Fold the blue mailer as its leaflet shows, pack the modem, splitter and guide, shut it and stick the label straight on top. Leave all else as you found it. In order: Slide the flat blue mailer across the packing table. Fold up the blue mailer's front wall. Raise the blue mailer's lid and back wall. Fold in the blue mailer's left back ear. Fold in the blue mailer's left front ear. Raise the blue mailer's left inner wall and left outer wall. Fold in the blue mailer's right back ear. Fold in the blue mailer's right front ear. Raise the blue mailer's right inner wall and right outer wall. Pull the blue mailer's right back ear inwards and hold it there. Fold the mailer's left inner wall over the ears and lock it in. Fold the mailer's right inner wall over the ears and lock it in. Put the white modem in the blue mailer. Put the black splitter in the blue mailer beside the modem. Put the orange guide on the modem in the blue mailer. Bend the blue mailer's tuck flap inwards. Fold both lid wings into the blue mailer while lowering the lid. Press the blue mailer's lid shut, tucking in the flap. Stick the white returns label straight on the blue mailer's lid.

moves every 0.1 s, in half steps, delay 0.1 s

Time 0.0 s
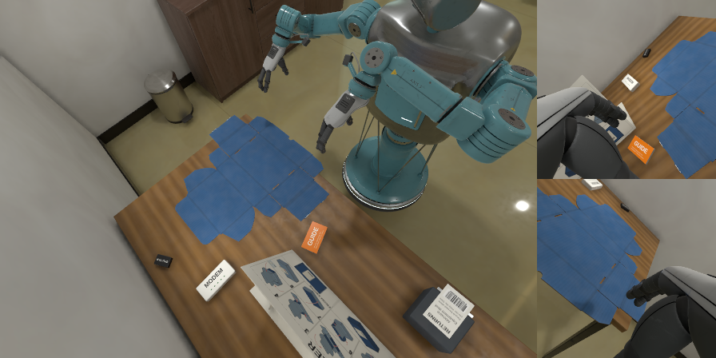C562 R477703460500600500425500434096t515488623i521606624m504606625e515698529 L523667364500600500575500566096t515512623i521394624m504394625e596634333

hold
B501497500
B504488500
B507475501
B511464501
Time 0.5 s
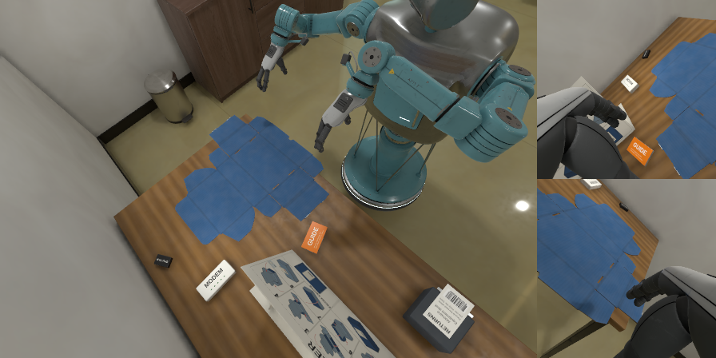C562 R474702461500600500425500434096t515488623i521606624m504606625e513698531 L520667365500600500575500566096t515512623i521394624m504394625e594634334

B513454501
B515447501
B517443501
B518441501
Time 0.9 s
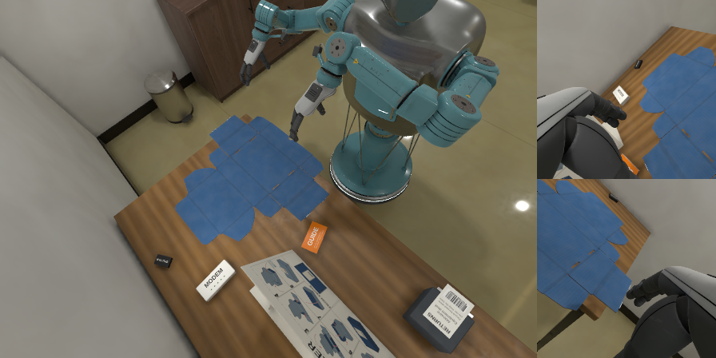C562 R455702473500600500425500434096t515488623i521606624m504606625e496698541 L502667377500600500575500566096t515512623i521394624m504394625e577634344

B518441501
B517444501
B515450501
B512458501
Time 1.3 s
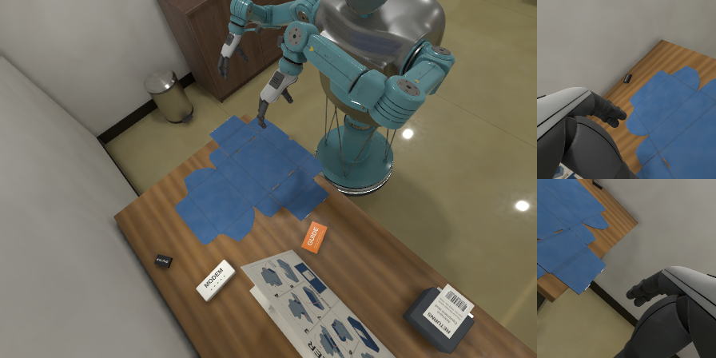C562 R432703487500600500425500433096t515488623i521606624m504606625e473698555 L479667391500600500575500566096t515512623i521394624m504394625e554634358

B509467501
B506478500
B503491500
hold
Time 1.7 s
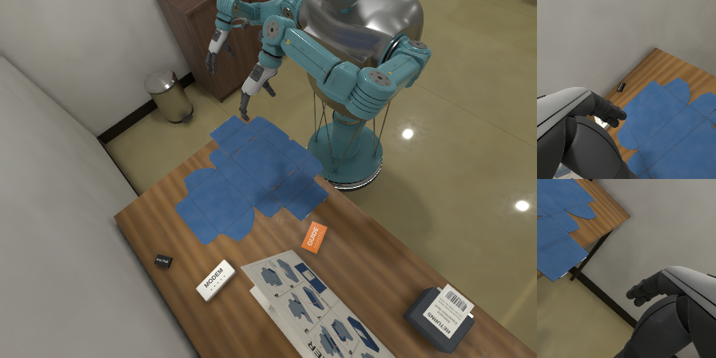C562 R420703494500600500426500433096t515488623i521606624m504606625e459698563 L467667398500600500575500567096t515512623i521394624m504394625e541634367

hold
hold
hold
hold
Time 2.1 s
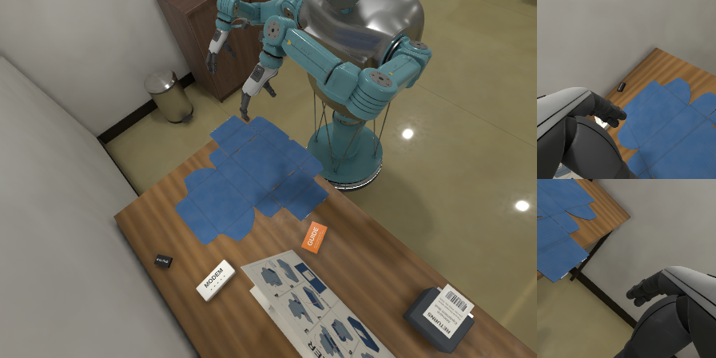C562 R421703493500600500426500433096t515488623i521606624m504606625e459698563 L468667398500600500575500567096t515512623i521394624m504394625e541634367

hold
R496512464501496498500 L514532469501502498500
R490526428503494497500 L527566439503504495500
R490530418505494496500 L530576427505506496500
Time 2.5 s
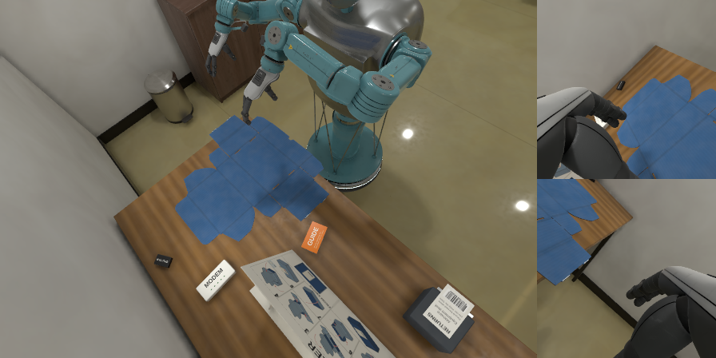C562 R420704488501600501427502432096t515488623i521606624m504606625e457696563 L470671394501600501575499566096t515512623i521394624m504394625e542635365

R492528427503494497500e451440480 L526566437503506497500
R493524436501494498500e456474462 L526560445501504496500
R490526432501494498500e459516441 L526562443503504495500
R488526427501494498500 L527566439503504497500
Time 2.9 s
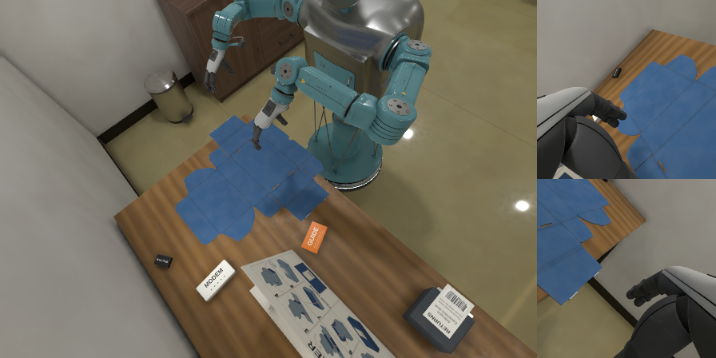C562 R418710473503600505430506429096t515488623i521606624m504606625e446685558 L476685380504600503577495563096t515512623i521394624m504394625e553646355

R491528422503494497500 L528572434503506497500
R492530417503494497500 L531576431503506495500e558540478
R491532413503492497500 L534578426505506495500e561538481
R488532412503492497500 L533580424505506495500e556538486
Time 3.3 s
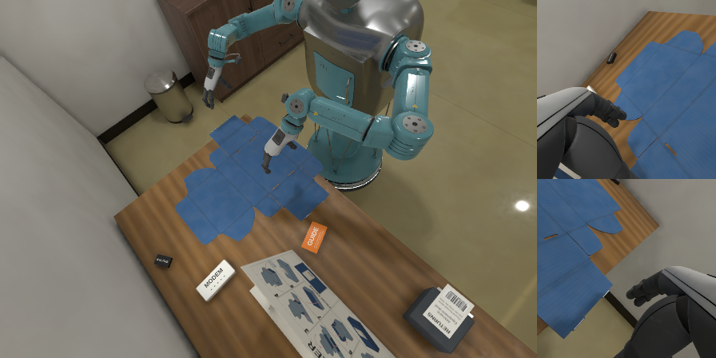C562 R416716456506600507433509426096t515488623i521606624m504606625e439695539 L482701366507600505580491560096t515512623i521394624m504394625e564655350

R488532412503492497500 L536582426503506495500e551538490
R489532414503492497500 L534580426503506495500
R491532413503492497500 L534580426503506495500
R490530418503494497500 L533576431503504497500
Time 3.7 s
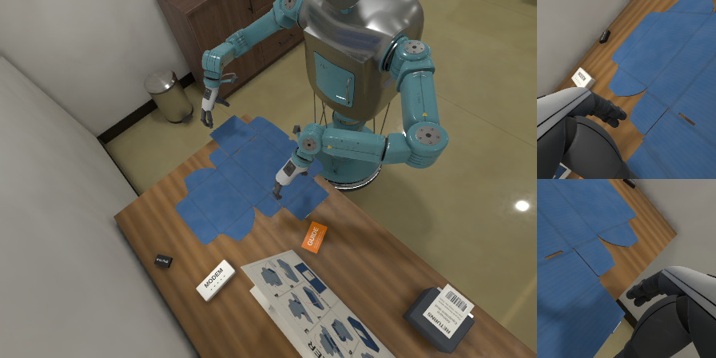C562 R414723438508599511438514422096t515488623i521606624m504606625e437700520 L489718350512599508582486555096t515512623i521394624m504394625e575663347

R493520446501496498500 L523550454501502498500
L509520481
hold
R501500502 L501498502500500500500
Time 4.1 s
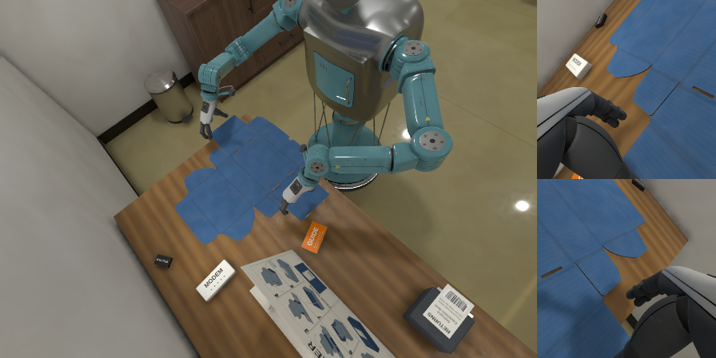C562 R413727429510599513441516421096t515488623i521606624m504606625e437701508 L493727342513599508583484554096t515512623i521394624m504394625e580668347

hold
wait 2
L498500501
Le501524502
Le504544505
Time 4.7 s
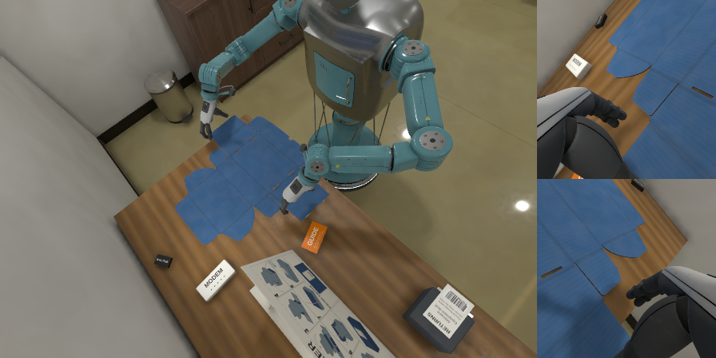C562 R413727429509599513441516421096t515488623i521606624m504606625e437701508 L493727342513599509583484554096t515512623i521394624m504394625e580668347

Le502548508
Le500546508
Le498548509
Le497550511
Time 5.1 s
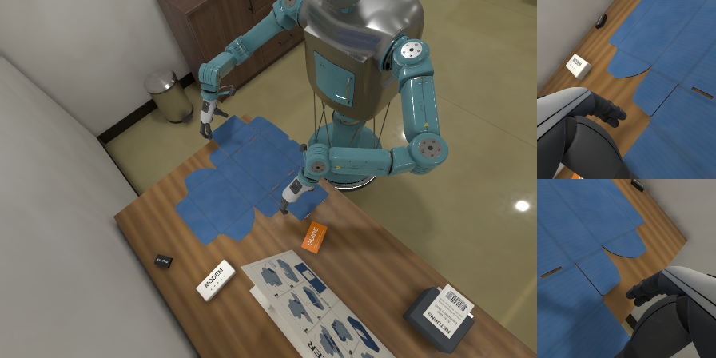C562 R413727429509599512441516421096t515488623i521606624m504606625e437701508 L493727342513599509583484554096t515512623i521394624m504394625e580677349

Le494548514
L499500502e492548517
Le488550518
L500502500e490542517
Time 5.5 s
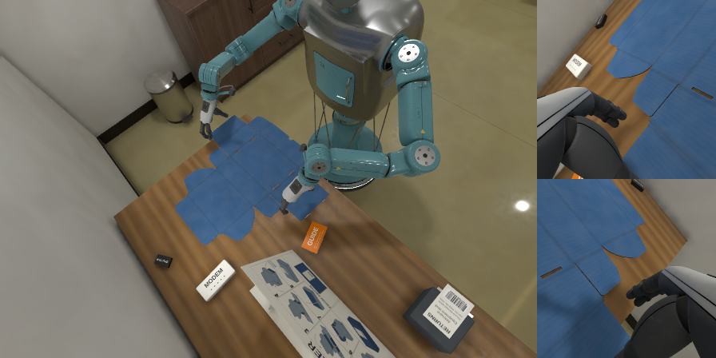C562 R413727429509599512441516421096t515488623i521606624m504606625e437701508 L493727342513599509583484554096t515512623i521394624m504394625e579687351

Le494524510
hold
hold
hold
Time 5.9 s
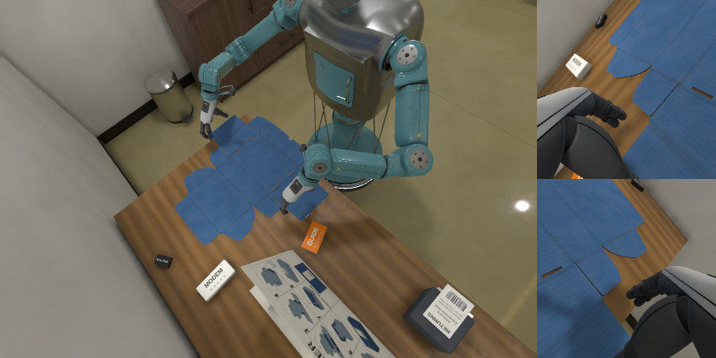C562 R413727429509599513441516421096t515488623i521606624m504606625e437701508 L493727342513599508583484554096t515512623i521394624m504394625e578693354

hold
Re505506496
Re511518489
Re516524483
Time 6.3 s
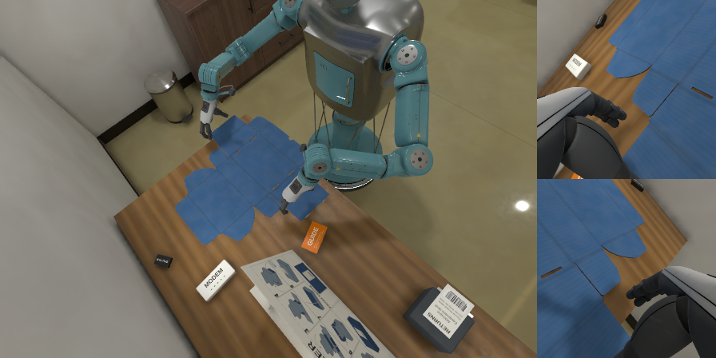C562 R413727429510599512441516421096t515488623i521606624m504606625e437701508 L493727342513599508583484554096t515512623i521394624m504394625e577693354

hold
hold
hold
hold
R500530500 L500530500
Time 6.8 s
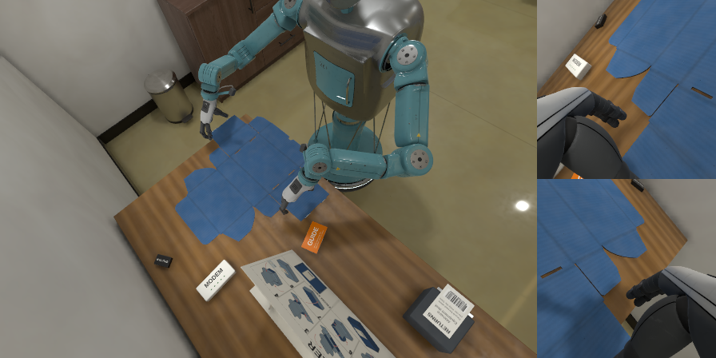C562 R413727429510599512441516421096t515488623i521606624m504606625e439705506 L493727342513599508583484554096t515512623i521394624m504394625e577693354

R501556502 L500556500
R501556502 L501556502
R503538503 L503538503
R516520514 L514520513
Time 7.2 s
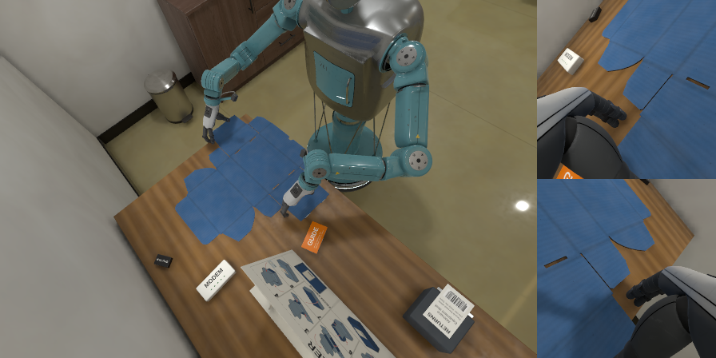C562 R413735429510599513441516421096t515488623i521606624m504606625e442708508 L493735343513599509583484554096t515512623i521394624m504394625e578696355

R530506527 L527506524
R544504540 L544506538502502499500
R553502550502502499500 L555504547m500503501
R559502554m500498501 L558504552
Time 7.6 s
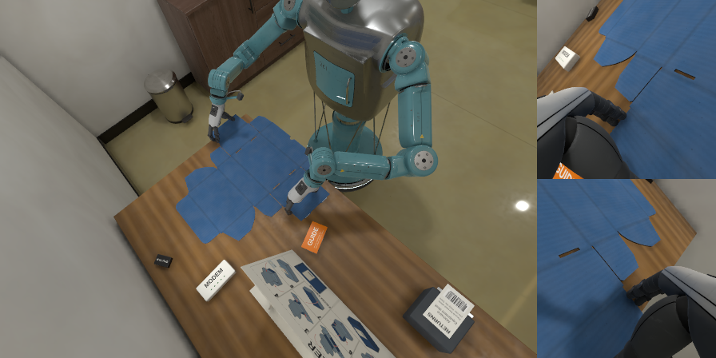C562 R418737434509599512440515421096t515488623i521606624m504608625e444710514 L498737347512599508583486554096t515512623i521394624m504391625e585698356

R556498551 L555498549m500504501
R531470529m500497501 L532472526
R505444505 L505444505m500504501
R495454495m500499500 L495454495m500501500
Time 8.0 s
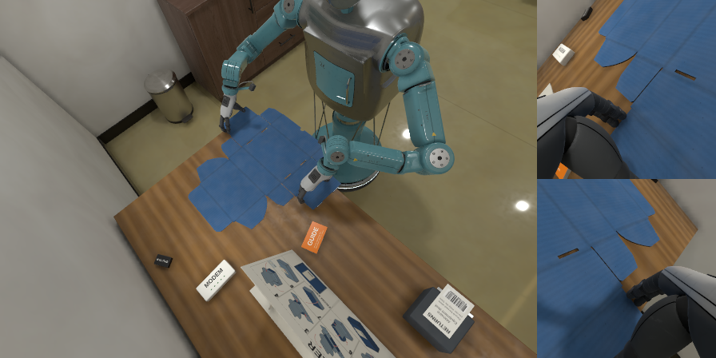C562 R429735443509599512440515422096t515488623i521606624m504606626e446712523 L508735356512599508583485553096t515512623i521394624m504394625e594697356

R497482497m500501499 Lm500499500
hold
L500498500
hold
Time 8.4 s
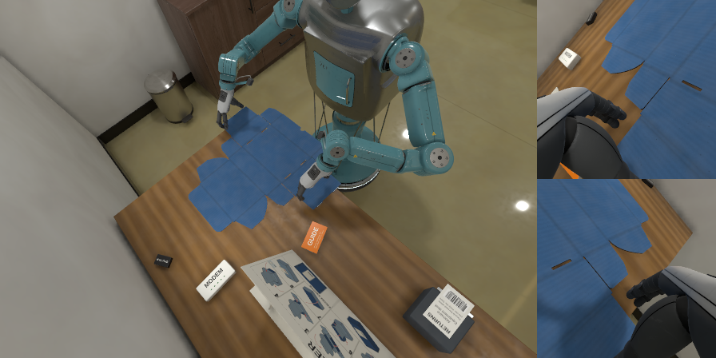C562 R428729442509599513440516422096t515488623i521606624m504606625e443710521 L507729355513599509583485553096t515512623i521394624m504395626e592695355

hold
R500494500 L500496500
R500482500e508488498 L500482500e499488504
R500464500498500501500e512470499 L500466500e499478513
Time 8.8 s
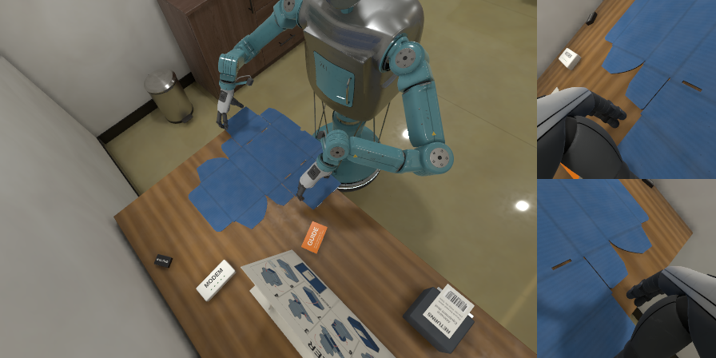C562 R428729442509599513440516422096t515488623i521606624m504606625e443709520 L507729355513599509583484553096t515512623i521394624m504394626e592695355

R501450502e511456501 L501452502498500501500e497470518
R501446502e508452498 L501446502e496468516
R500450500e508452498 L499448498e495466514
R500454500e508454498 L499454498e497464513
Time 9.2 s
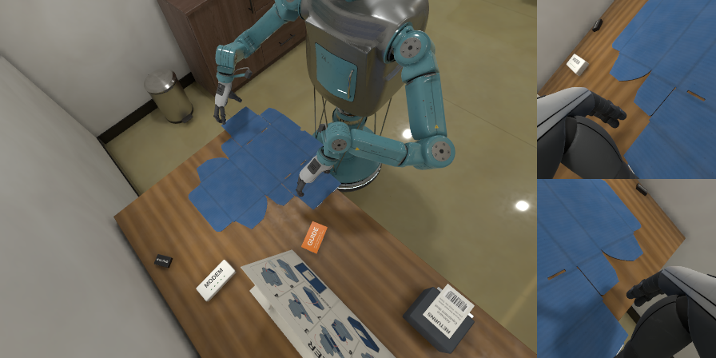C562 R428719443509599512440515422096t515488623i521606624m504606625e445701520 L507719356513599508583485553096t515512623i521394624m504394626e591689358

R500460500e508456500 L500460500e499466513
R500462500e508458500 L500462500e499468513
R500464500e508458500 L500462500e497468513
R500466500e510460499 L500466500e498470515
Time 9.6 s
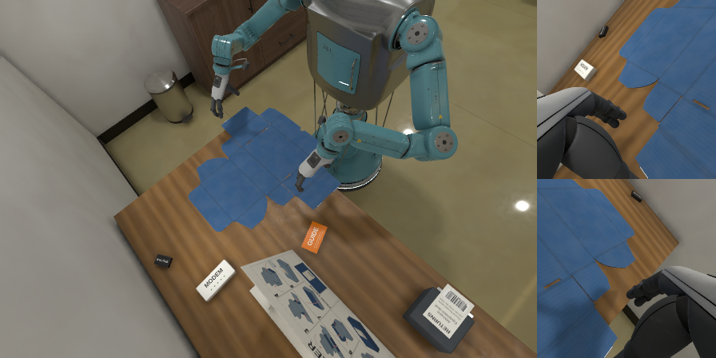C562 R428710442509599512440515422096t515488623i521606624m504606625e447692520 L507710355513599508583485553096t515512623i521394624m504394626e591681360

R499476498e513464503 L500478500e498474517
R499492498 Le497490513
L498500501502502499500
L499502498
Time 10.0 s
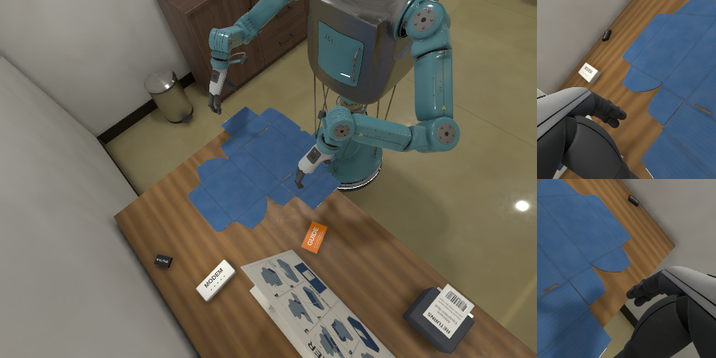C562 R428705442509599512440515422096t515488623i521606624m504606625e449685520 L507705355513599508583485553096t515512623i521394624m504394626e590676363

L499498498500500500500
hold
R503500497500498500500 L502500506499502502500t500497501i500503501m500503500
R515510486500484500500 L504510528497508511500t500492501i500509501m500508499
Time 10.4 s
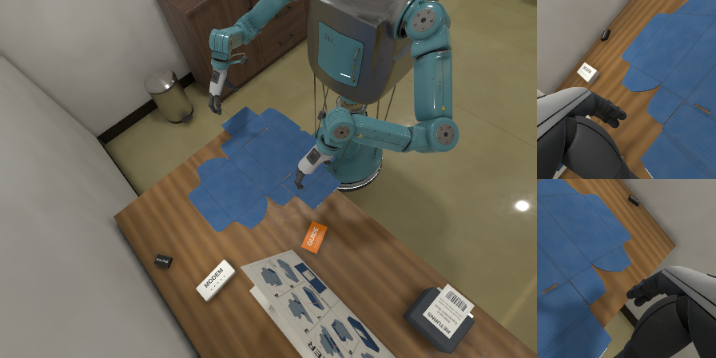C562 R428705442509599512440515422096t515488623i521606624m504606625e449685520 L507705355513599509584484553096t515512623i521394624m504394626e590677363

R528520474498470499500 L508518550497516519500t500489501i500511501m500511500
R535524468496464499500 L508520560496520522500t500488500i500512500m500512500
R535524468494464500500 L508522560496520524500t500489500i500511500m500512500
R533524468494464500500 L506522560496520524500t500488500i500512500m500512500
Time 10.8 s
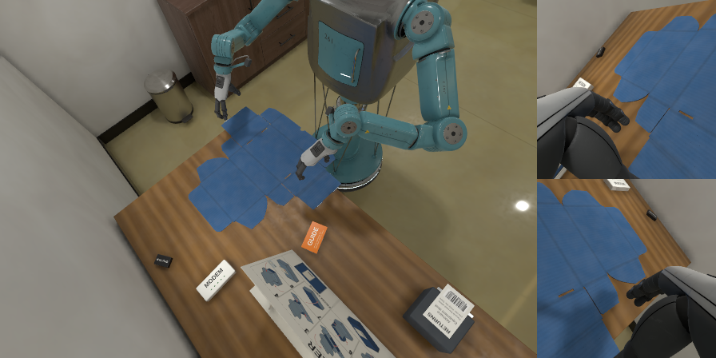C562 R433709437507599512455514412096t515488623i521606624m504606625e450686518 L508708364503600505590495544080t515501624i521407625m504406625e598680366

R533524468496464501500 L508522560496520524500t500486500i500512500m500512500
R532522466496464501500 L508522560498520523500t500488500i500511500m500512500
R532524466496464499500 L508522560498520523500t500489500i500506500m500510500
R535524468494464500500 L508524560496520522500t500491499i500507499m500503499
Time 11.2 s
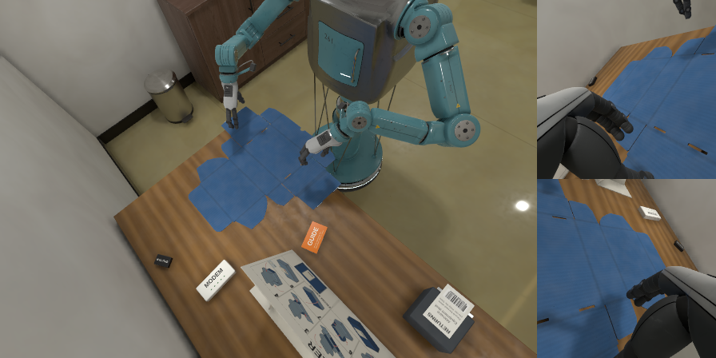C562 R439714430504599511480511403096t515488623i521606624m504606625e452688516 L509713377485599503594513531049t515485624i521422626m504421625e610683371

R535524468494464500500 L508524560496520522500t500501500i500503500m500502500
R533524468496464499500 L508524560496518524500t500499500i500503500m500502500
R533524468496464499500 L508524558496518524500t501489498i500507499m500505499
R532522466494464500500 L508524558496520524500t500498500i500501500m500501500
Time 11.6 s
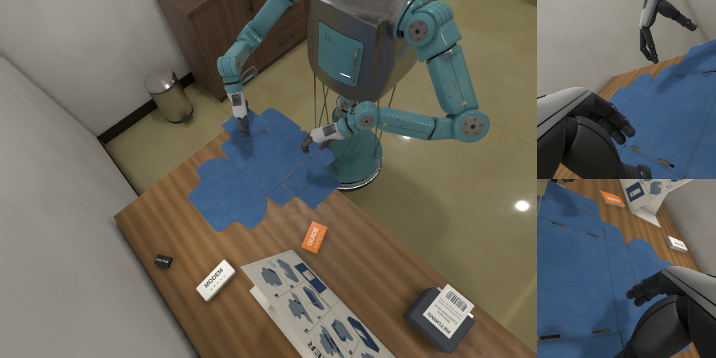C562 R447719423502600508507508401096t515488623i521606624m504606625e453689511 L510718389469595503594530516039t515480624i521427625m504426625e619685377

R533524468496464501500 L508524558496520524500t500491498i500506499m500503499
R533524468496464501500 L508524558496520524500t499505501i500497501m500499501
R533524468496464499500 L508524560498520523500
R532524466494464500500 L508524560496520522500
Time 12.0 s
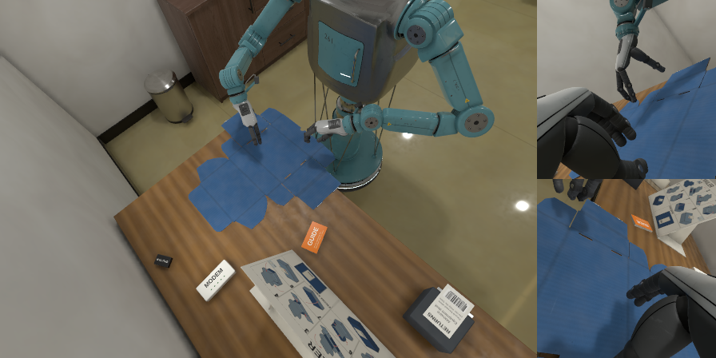C562 R454724416500600505533505406096t515488623i521606624m504606625e455690504 L511722402454589506589546502027t515473623i521432625m504429625e626687384

R532524466494464500500 L508524558496520522500
R533524468496464501500 L506524559496520524500
R529520471496466501500 L506522552498518521500
R518512483498480501500 L505512532497512513500
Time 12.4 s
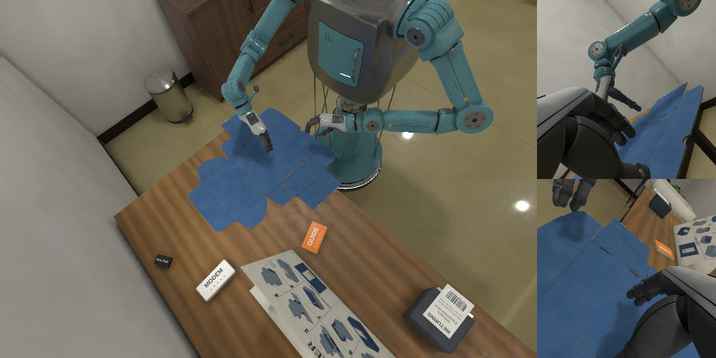C562 R460729409500600501557501418096t515488623i521606624m504606625e457689496 L512727415441580511579560488035t515478624i521428626m504428626e628690390

hold
R500500500500500500500
hold
L500502500
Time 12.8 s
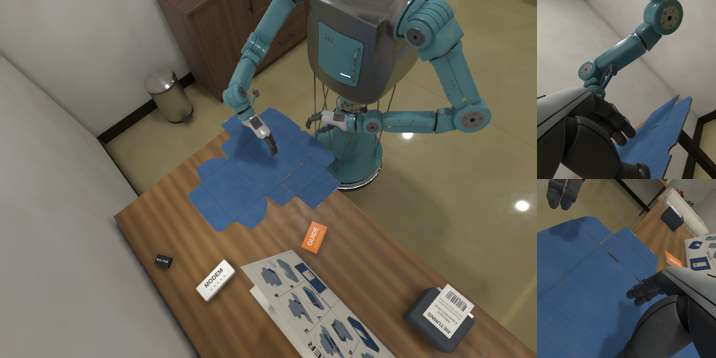C562 R463731407499600500564501423096t515488623i521606624m504606625e458688492 L513729419437576514574565483035t515478624i521428626m504428626e628691391

hold
R498516501 L498522499
R496540501 L493556496
R498550501 L485560490
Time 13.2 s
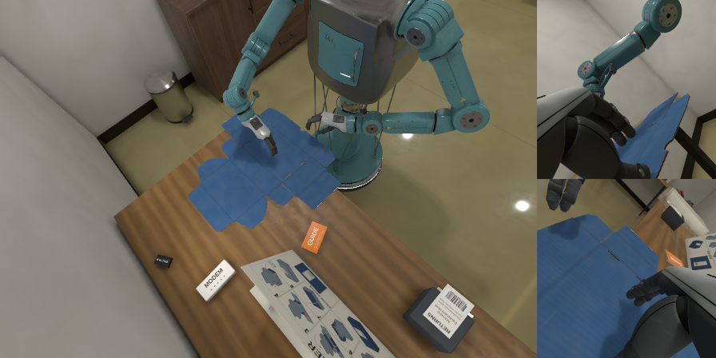C562 R463733407499600500564501423096t515488623i521606624m504606625e458689492 L512732419437576514575565483035t515478624i521428626m504428626e628691392

R500540500 L476538480
R500524500 L478516479
R500512500 L489506489
hold
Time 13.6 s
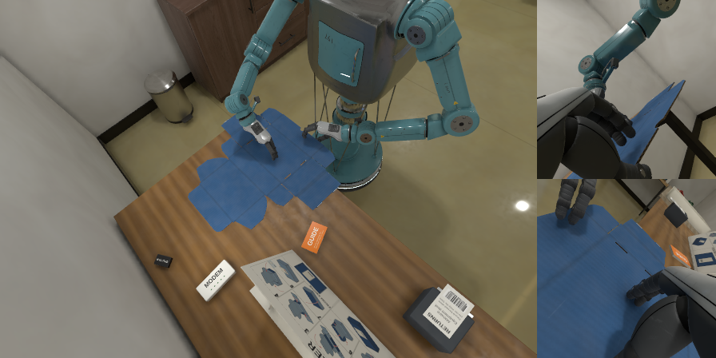C562 R462739407500600499564499423096t515488623i521606624m504606624e460690492 L508740416437576514574565483037t516479624i521428626m504428626e622694391

Rm500501501
R501510502
L496484495
Rm499501501 L489462491
Rm499501502 L483448484t498498500
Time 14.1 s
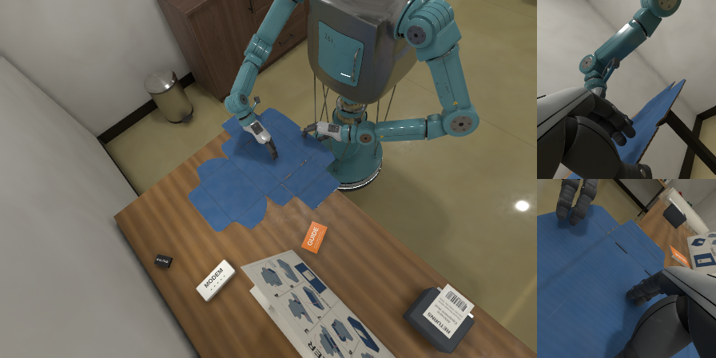C562 R462739407500600498564499423096t515488623i521606624m504606625e460691492 L508739415437576514575564483037t516480625i521428626m504428626e622694390

L475446478
Rm501501501 L468448474t497494499
L465452470t497491499
Rm503500501 L461460465t497490499
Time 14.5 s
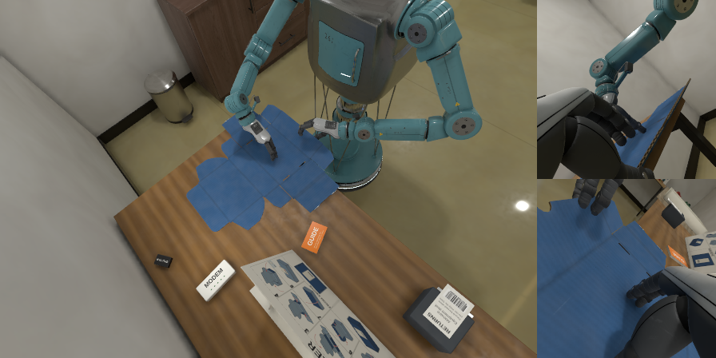C562 R462739406500600498564498423096t515488623i521606624m501607626e460691492 L504728411437577514575564484042t516484625i521428626m504428626e620691384

Rm504499501 L456470460
L453484459t496491499
Rm505498501 L453498457
L456508460
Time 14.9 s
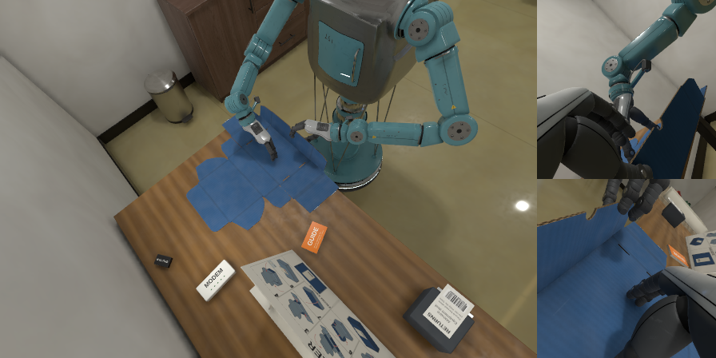C562 R462739406500600498564498423096t515488623i521606624m502608625e460691493 L496722404437577514575564484037t516480625i521428626m504428626e612688376

Rm504497501 L461516463t496494499
Rt501500500 L469520471
Rm503496500 L477518477
L486514487t496498499
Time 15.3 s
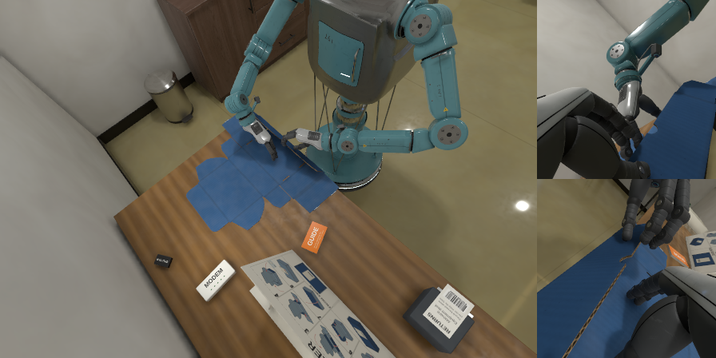C562 R462739406500600498564498423096t515488623i521606624m505608625e460691492 L488725397437576514575564483033t516475624i521428626m504428626e604686372

Rm502496501 Lt497500499
Rm501496501 L508496508t496501499
Rm501496501 L528482526t496503500
L544478540
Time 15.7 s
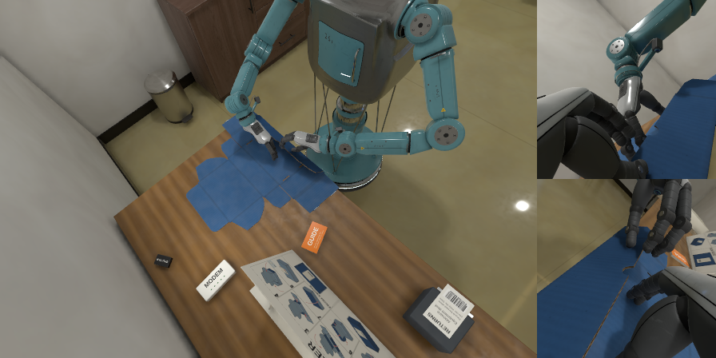C562 R462739406500600498564499423096t515487623i521606624m506608625e460691492 L488725397437576514575565483031t515474623i521428626m504428626e603686372

Rm500495501 L553488548t498505501
Rm500495502 L553504550t499504501
Rt500501500 L553520548t501504501
Rm500495502 L539520535t502502501
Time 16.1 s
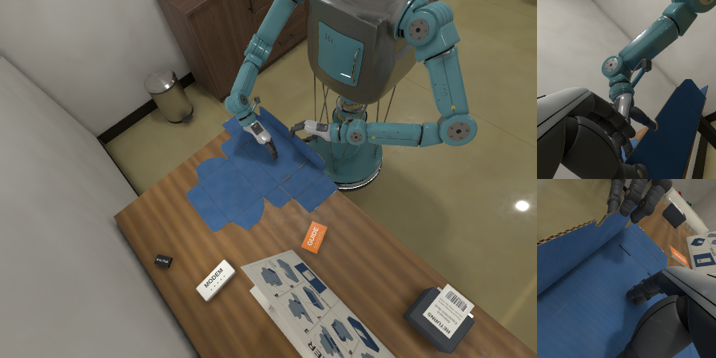C562 R462739406500600498564499423096t515487623i521606624m505607625e460691492 L498723406437577514575564483035t512477624i521428626m504428626e614688378

L517510516t503500500
hold
Rm500495501
hold
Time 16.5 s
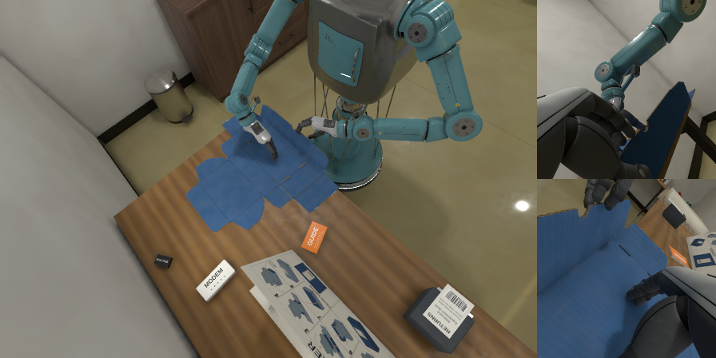C562 R462739406500600498564498423096t515488623i521606624m505607625e460691492 L503725411437576514574565483036t515478624i521428626m504428626e619690383

hold
Rm499494502
hold
hold
hold
hold
hold
hold
hold
hold
Rm500494501
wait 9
R493468504t500500499 L497498505501498496500
R487428506506502500500 L496494507500494492500
R485422504506510492500t500499500m500501500 L496490507497492490500
